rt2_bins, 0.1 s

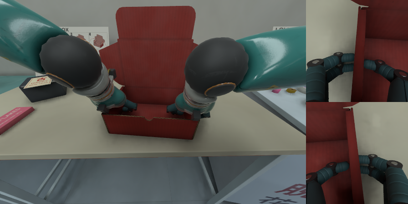R 459 -120 11, 54 -17 -82, -16 -98 10, 13, tips 0 -24 128, 12 6 131, -12 7 131. L 483 118 11, 56 1 -83, -6 -100 -5, 13, tips 0 19 129, 12 -11 130, -12 -11 131. Base. Head 0 35. Camera 193 0 246, 82 0 -57, 0 -100 0

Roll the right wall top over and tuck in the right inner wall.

0 128 128 129 128 128 128 179 128 128 128 128 132 128 128 132 128 128 128 128 128 128 128 189 128 128 128 128 126 128 128 127 128 128 128 128 128 128
